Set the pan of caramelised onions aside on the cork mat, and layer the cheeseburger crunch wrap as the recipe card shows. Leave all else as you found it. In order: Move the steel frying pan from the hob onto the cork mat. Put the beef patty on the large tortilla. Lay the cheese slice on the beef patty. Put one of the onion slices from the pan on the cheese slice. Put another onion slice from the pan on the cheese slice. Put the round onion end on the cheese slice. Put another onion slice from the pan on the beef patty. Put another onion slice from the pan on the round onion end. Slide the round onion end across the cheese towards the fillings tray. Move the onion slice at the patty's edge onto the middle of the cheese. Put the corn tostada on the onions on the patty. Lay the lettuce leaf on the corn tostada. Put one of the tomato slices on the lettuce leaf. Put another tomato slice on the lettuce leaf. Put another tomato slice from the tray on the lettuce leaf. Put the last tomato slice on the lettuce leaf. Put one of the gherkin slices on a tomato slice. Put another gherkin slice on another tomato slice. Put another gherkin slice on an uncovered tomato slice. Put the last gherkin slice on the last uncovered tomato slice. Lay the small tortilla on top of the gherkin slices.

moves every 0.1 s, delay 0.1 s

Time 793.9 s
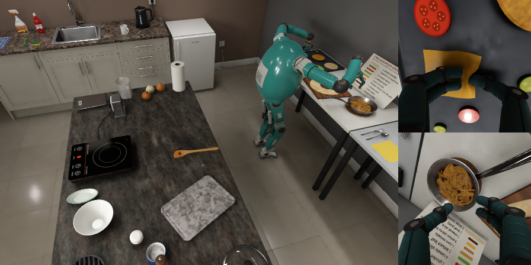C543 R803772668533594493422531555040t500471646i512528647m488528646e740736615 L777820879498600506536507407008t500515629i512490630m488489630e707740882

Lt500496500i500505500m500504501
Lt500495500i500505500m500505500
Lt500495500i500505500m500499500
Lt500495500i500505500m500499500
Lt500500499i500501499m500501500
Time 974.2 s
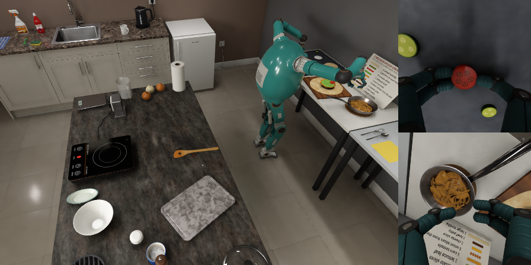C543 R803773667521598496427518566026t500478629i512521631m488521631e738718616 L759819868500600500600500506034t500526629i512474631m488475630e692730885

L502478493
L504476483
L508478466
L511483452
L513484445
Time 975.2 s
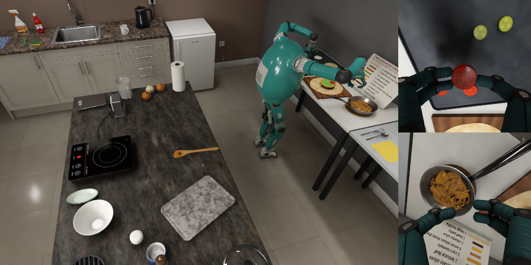C543 R803773667520598496427518566026t500478629i512521631m488521631e738718616 L769799826500600501600499506034t500526629i512474631m488475631e719736877

L514493442
L514495441
L514497442
L514498442500500499500
L513500442
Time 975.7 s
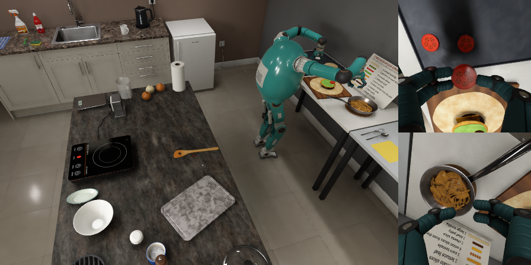C543 R803773667521598496427518566026t500478629i512521631m488521631e738718616 L776796796501600501600499506034t500526629i512474631m488475631e740741862

L513501441
L514502441
L514502442
L513503442500500499500
L512505444
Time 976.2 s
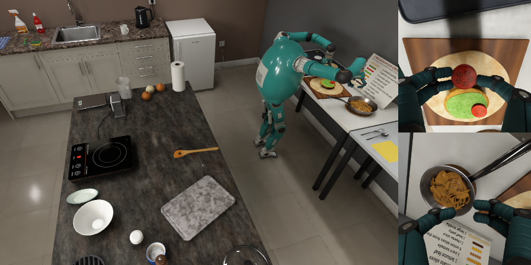C543 R803773667521598496427518566026t500478629i512521631m488521631e738718616 L784797761501600502600499507034t500526629i512474631m488475631e761743828

L511504453
L508503465
L504502481
hold
hold
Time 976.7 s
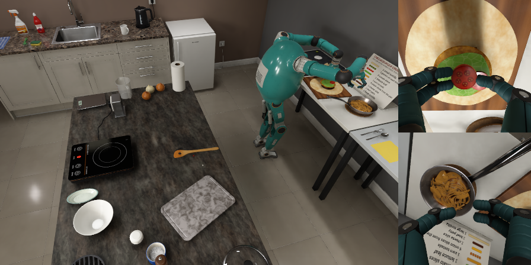C543 R803773667521598496427518566026t500478629i512521631m488521631e738718616 L788799741502600502600498507034t500526629i512474631m488475631e764743812

hold
hold
hold
L500509505
L500517508
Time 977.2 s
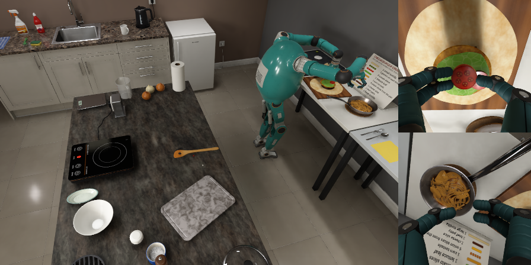C543 R803773667521598496427518566026t500478629i512521631m488521631e738718616 L788799742502600502600497506034t500526629i512474631m488475631e764743812

L500518507
L500513503
L500508500
hold
L500500500
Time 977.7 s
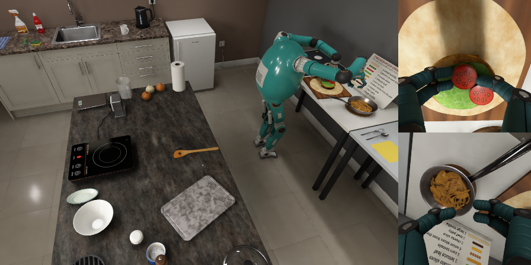C543 R803773667521598496427518566026t500478629i512521631m488521631e738718616 L788806744502600502600498506034t500526629i512474631m488475631e763748814

Lt500498500i500503499m500502500
hold
hold
Lt500499499i500501499m500501499
Lt500500499i500499500m500499500
Lt500501500i500498500m500498500
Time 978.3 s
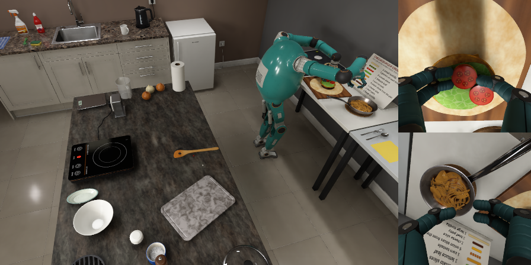C543 R803773667521598496427518566026t500478629i512521631m488521631e738718616 L788806744502600502600498506035t500527630i512474631m488476631e763748814

Lt500503500i500497500m500497500
Lt500504500i500496500m500496500
Lt500506501i500494501m500493501
hold
Li500497501
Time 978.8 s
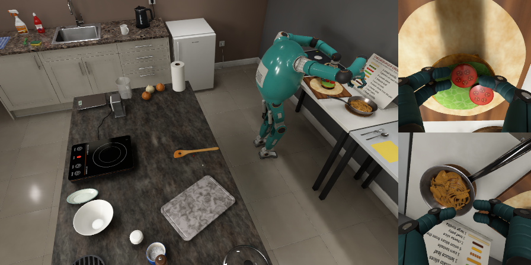C543 R803773667521598496427518566026t500478629i512521631m488521631e738718616 L788806744502600502600498506043t500531630i512470631m488471631e763748814

hold
hold
hold
hold
L499493501
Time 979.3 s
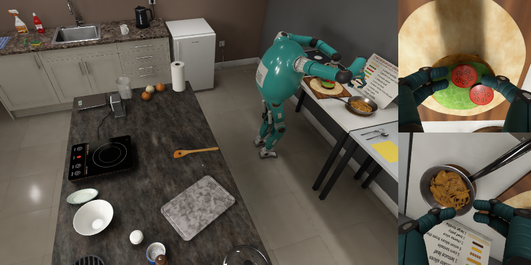C543 R803773667521598496427518566026t500478629i512521631m488521631e738718616 L788806744502600502600498506049t500534631i512467632m488467632e763748814

L499480503
L497476514
L493483533
L491490548500500501500
L489495554
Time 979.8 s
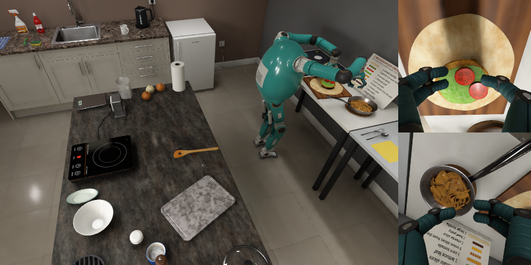C543 R803773667521598496427518566026t500478629i512521631m488521631e738718616 L786797754503600502600497507049t500534631i512467632m488467632e761743827

L489499555
L489503555500500501500
L489506555
L489509555500500501500
L489512554
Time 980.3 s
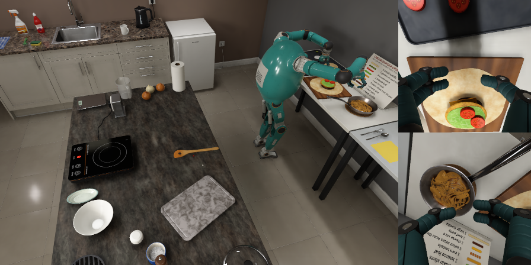C543 R803773667521598496427518566026t500478629i512521631m488521631e738718616 L780798785501600501600498506049t500534631i512467632m488467632e746743855

L489514553499500501500
L491513547
L493510537
L495506523
L498503509
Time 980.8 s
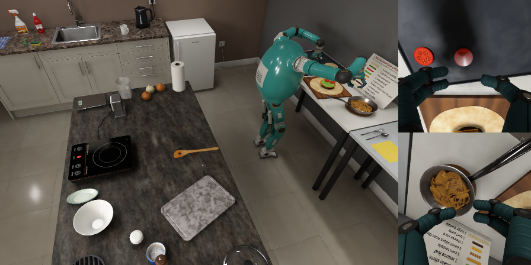C543 R803773667521598496427518566026t500478629i512521631m488521631e738718616 L775804808500600500600500506049t500534631i512467632m488467632e731743869

hold
hold
hold
L501514500
L502527499
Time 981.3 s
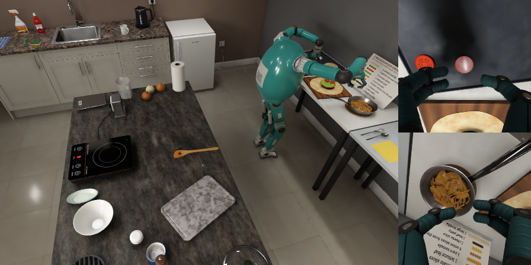C543 R803773667521598496427518566026t500478629i512521631m488521631e738718616 L775805811500600500600500506049t500534631i512467632m488467632e730743871

L502529499
L502524499
L501517500e502506498
L500511500
L500505500
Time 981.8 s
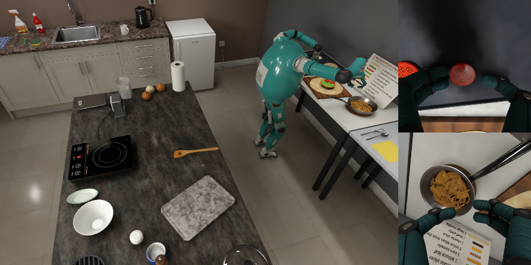C543 R803773667520598496427518566026t500478629i512521631m488521631e738718616 L775819810500600500600500506049t500534631i512467632m488467632e730750869

L500502500
hold
Lm500500501
Lt500496499i500504500m500504500
Lt500488499i500512499m500512499
hold
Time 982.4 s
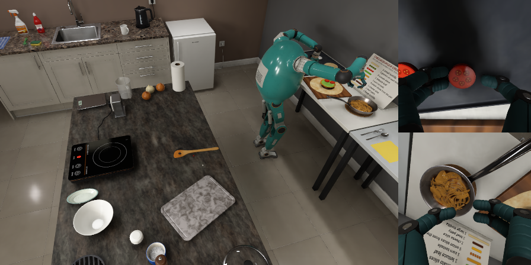C543 R803773667521598496427518566026t500478629i512521631m488521631e738718616 L775819810500600500600500506048t500533630i512468631m488467631e730750869

Lt500494500i500511500m500511500
Lt500499499i500500499m500499500
Lt500498498i500500499m500499499
hold
Lt500496498i500502499m500501499
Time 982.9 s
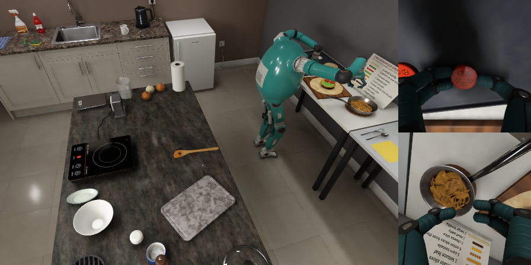C543 R803773667520598496427518566026t500478629i512521631m488521631e738718616 L775820810500600500600500506035t500527630i512474630m488475630e730750869

Lt500497499
hold
hold
L500493500
L500484499
L501477493
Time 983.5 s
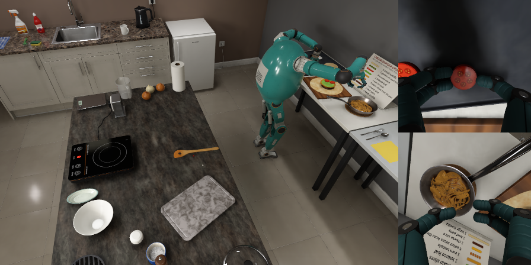C543 R803773667521598496427518566026t500478629i512521631m488521631e738718616 L775816810500600500600500506034t500526629i512474630m488475630e730748870

L502474485
L505475469
L508477455
L509478447501500500500
L509479446
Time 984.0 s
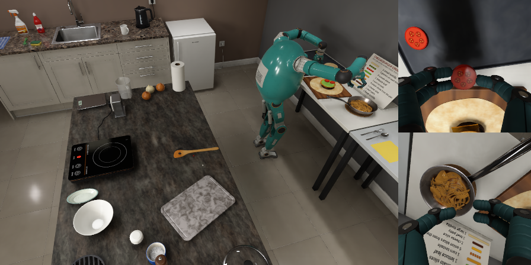C543 R803773667520598496427518566026t500478629i512521631m488521631e738718616 L778803791501600501600499507034t500526629i512474630m488475630e744745858

L509482444
L509487443
L509492442
L510495442500500499500
L510498442
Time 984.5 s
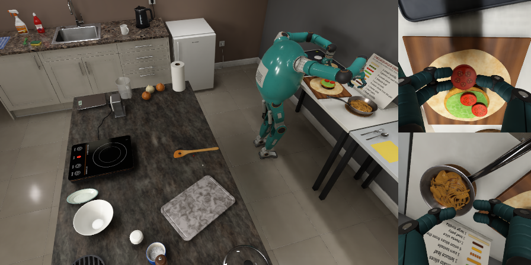C543 R803773667521598496427518566026t500478629i512521631m488521631e738718616 L784796760501600501600499507034t500526629i512474630m488475630e760744830

L509501442500500499500
L509504442
L509505444500500499500
L508505454
L505505466
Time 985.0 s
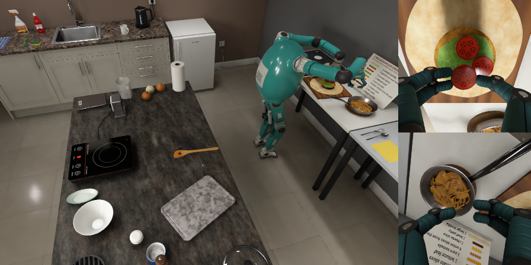C543 R803773667521598496427518566026t500478629i512521631m488521631e738718616 L789798730501600503600498507034t500526629i512474630m488475630e765743799

L503503482
hold
hold
hold
hold
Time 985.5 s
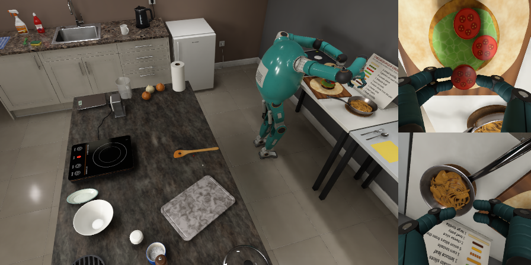C543 R803773667521598496427518566026t500478629i512521631m488521631e738718616 L789799725502600502600498507034t500526629i512474630m488475630e764743795

hold
L498509505
L497517508
L498518507
L499513503
L500507500
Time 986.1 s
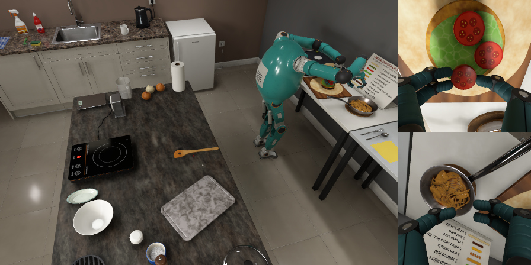C543 R803773667521598496427518566026t500478629i512521631m488521631e738718616 L788805728502600502600498507034t500526629i512474630m488475630e764747798

L500502499
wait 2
Lt500499500i500501500m500501500
Lt500501500i500501500m500501500
Lt500502500i500498500m500498500
Lt500503500i500497500m500497500
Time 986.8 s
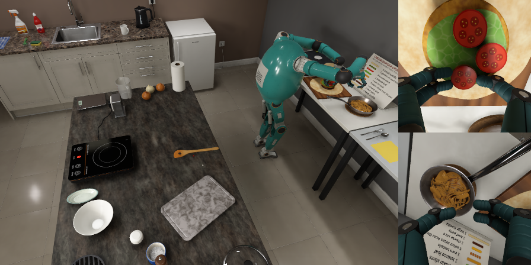C543 R803773667521598496427518566026t500478629i512521631m488521631e738718616 L788806727502600502600498507036t500527629i512474630m488474630e764747798

Lt500504500i500495500m500495500
Lt500506501i500495501m500494501
hold
Lt500503501m500497501
Li500499501
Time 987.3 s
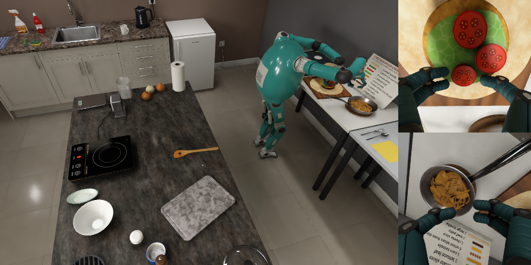C543 R803773667521598496427518566026t500478629i512521631m488521631e738718616 L788806727502600502600498507049t500534631i512468631m488467631e764747798

Lm500499501
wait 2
L500493501
L499481502
L494477512500505500500
L487483529500513500500
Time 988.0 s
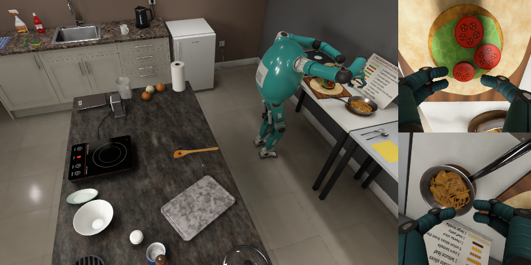C543 R803773667521598496427518566026t500478629i512521631m488521631e738718616 L788801728502600502600498505050t500534631i512467632m488467632e764745798

L482490543500519500500
L479494549500521501500
L478497550500521501500
L478499550500520501500
L477502550501519501500
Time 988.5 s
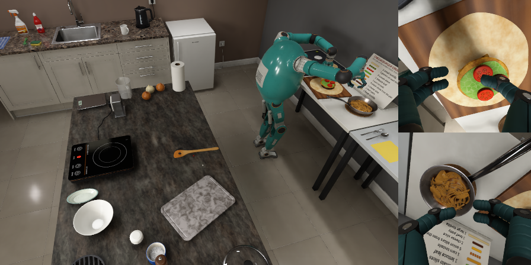C543 R803773667521598496427518566026t500478629i512521631m488521631e738718616 L777797753503600500595497470050t500534631i512467632m488467632e763742823

L477504550501518501500
L478505549500518501500
L479506547500521501500
L480508547501523501500
L479509548501524501500
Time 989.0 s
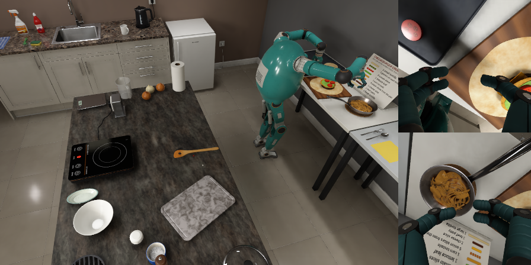C543 R803773667521598496427518566026t500478629i512521631m488521631e738718616 L764800782502600500574498433050t500534631i512467632m488467632e746743856

L479510549501523501500
L479510548501522501500
L481510543500520501500
L486508533500515501500
L491505521501509501500
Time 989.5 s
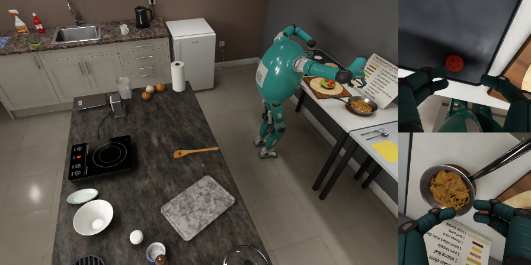C543 R803773667521598496427518566026t500478629i512521631m488521631e738718616 L754804805500600499546499411050t500534631i512467632m488467632e727740873

L496502508501504500500
L500501501500501500500
hold
L500500500
L500507499
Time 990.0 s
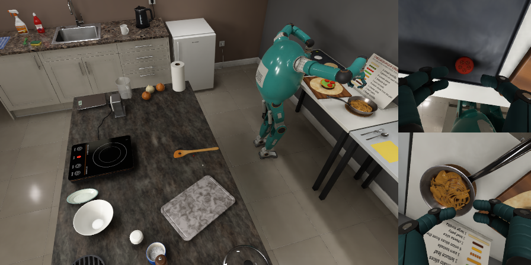C543 R803773667521598496427518566026t500478629i512521631m488521631e738718616 L752805809500600500540500408050t500534631i512467632m488467632e721739876

L501520498
L502527497e504514497
L501526498
L500521499
L500515500
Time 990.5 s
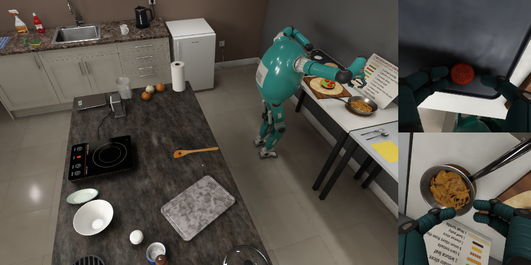C543 R803773667521598496427518566026t500478629i512521631m488521631e738718616 L753817808500600500540500409050t500534631i512467632m488467632e722746875

L500508500
L500503500
hold
Li500499501
hold
Lt500492499i500508499m500509499
Lt500488499i500512499m500513499
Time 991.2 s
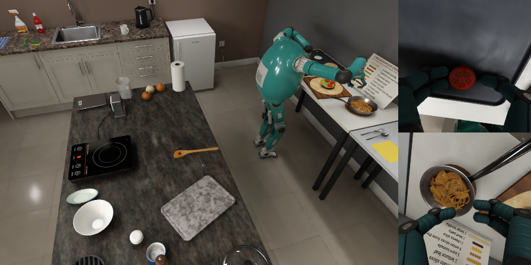C543 R803773667520598496427518566026t500478629i512521631m488521631e738718616 L753819808500600500540500408049t500534630i512468631m488467631e723747875

hold
Lt500500499i500502500m500501500
Lt500499498i500500499m500501499
Lt500498498i500500499
Lt500496499
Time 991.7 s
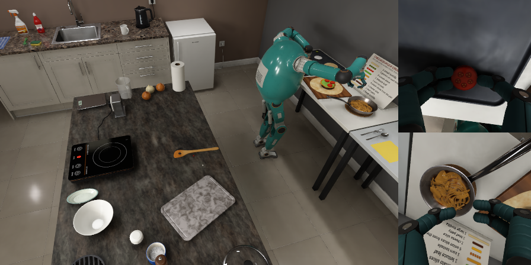C543 R803773667520598496427518566026t500478629i512521631m488521631e738718616 L753819807500600500540500408036t500528629i512475630m488474630e722747875

Li500501500m500502500
hold
hold
L500493500
L501485499
L502478495500498500500
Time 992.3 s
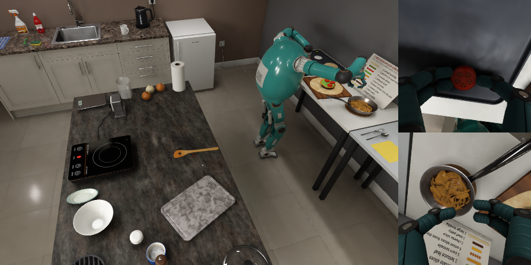C543 R803773667521598496427518566026t500478629i512521631m488521631e738718616 L753816807500600500540500409035t500526629i512474631m488474631e723746875

L504475488500495500500
L510475473500488500500
L515476459500481500500
L518477452500478500500e546499463
L519478450500477499500
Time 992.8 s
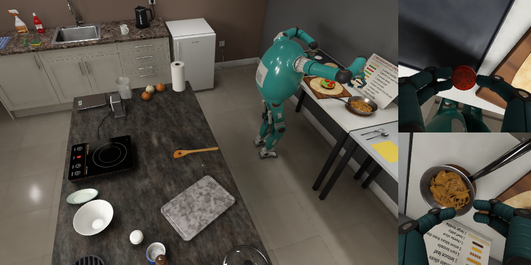C543 R803773667521598496427518566026t500478629i512521631m488521631e738718616 L758804794500600500559500420035t500526629i512474631m488474631e734744867

L519482449500477499500
L518487448499478500500
L518492449499479500500
L518496451500478499500
L518499453500476499500
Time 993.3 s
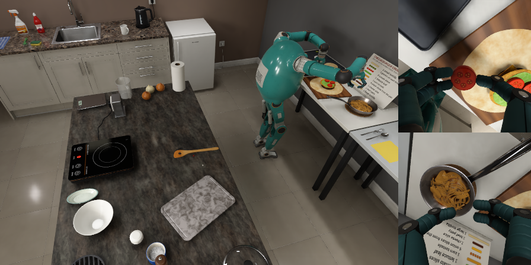C543 R803773667521598496427518566026t500478629i512521631m488521631e738718616 L769796763501600501589499455035t500526629i512474631m488474631e758744836

L518501453500475499500
L518504451500474499500
L518506451500475499500
L515506459500480499500
L511504470500486499500
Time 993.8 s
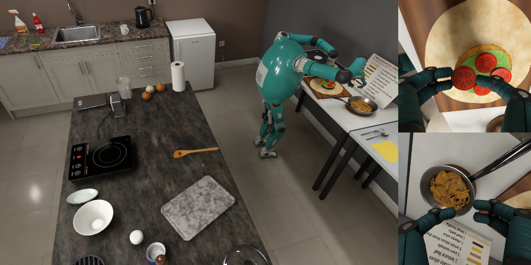C543 R803773667521598496427518566026t500478629i512521631m488521631e738718616 L779798737501600503600499499034t500526629i512474631m488474631e764744809

L506502484499492499500
L502501495
hold
hold
L500509505
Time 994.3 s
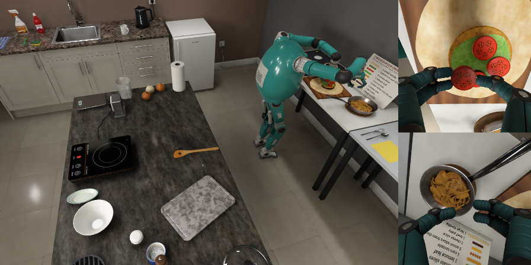C543 R803773667521598496427518566026t500478629i512521631m488521631e738718616 L780799733502600502600498507034t500526629i512474631m488474631e765744805

L499517509
L499518508
L500513504
L500507501
hold
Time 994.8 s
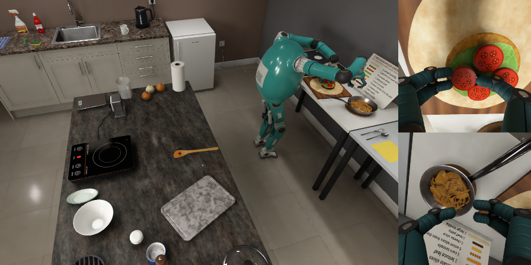C543 R803773667521598496427518566026t500478629i512521631m488521631e738718616 L780806736502600502600498506034t500526629i512474631m488474631e764748808

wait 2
Lt500499500
Lt500500501i500501500m500501500
Lt500502500i500498500m500498500
Lt500503500i500497500m500497500
Lt500504499i500495500m500495500
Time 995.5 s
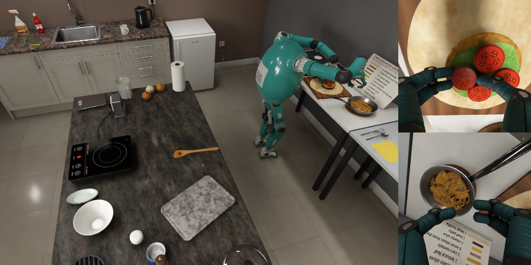C543 R803773667521598496427518566026t500478629i512521631m488521631e738718616 L780807736502600502600498506036t500527630i512474631m488474631e764749808

Lt500506501i500494501m500494501
hold
Li500497501
hold
hold
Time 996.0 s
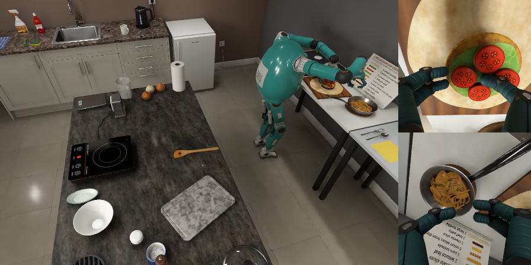C543 R803773667521598496427518566026t500478629i512521631m488521631e738718616 L780806736502600502600498506049t500533631i512468632m488467632e764748808

hold
hold
L500493501
L500481502
L501477514500502500500
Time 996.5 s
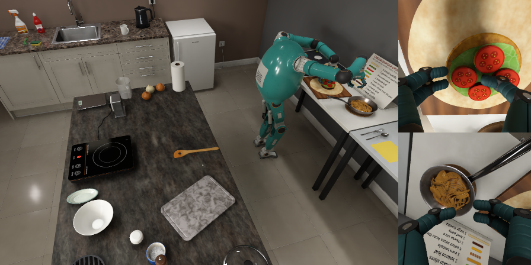C543 R803773667520598496427518566026t500478629i512521631m488521631e738718616 L780805736502600502600498506049t500534631i512467632m488467632e764748808

L502483535500505500500
L503491550500507500500
L503495556500508501500
L503497557500509501500
L503497557500509500500
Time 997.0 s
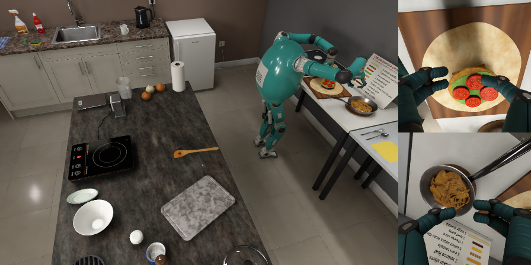C543 R803773667521598496427518566026t500478629i512521631m488521631e738718616 L781797759502600501600498495049t500534631i512467632m488467632e759743833

L503498557500508500500
L503500558501507501500
L503502557501507501500
L503503557500507501500
L503504557500507500500
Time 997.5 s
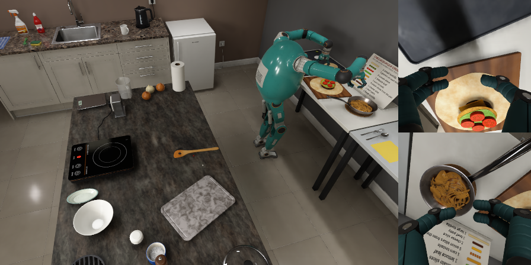C543 R803773667521598496427518566026t500478629i512521631m488521631e738718616 L783797790502600501598499480049t500534631i512467632m488467632e744741858

L503504557500508500500
L503505557500509500500
L504506556500509500500
L504507557501510501500
L503508557501510501500
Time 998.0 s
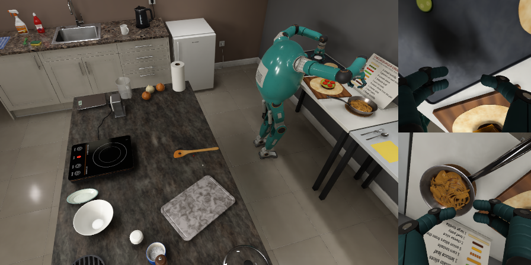C543 R803773667521598496427518566026t500478629i512521631m488521631e738718616 L785800822501600500594499465049t500534631i512467632m488467632e727739873

L503508556500509500500
L503508555500508500500
L503508550500508500500
L502507540500506500500
L501504525501504500500
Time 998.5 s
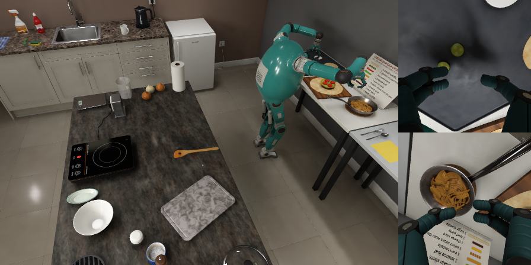C543 R803773667521598496427518566026t500478629i512521631m488521631e738718616 L786804849500600500587500451049t500534631i512467632m488467632e717738878

L501501510
hold
hold
hold
hold
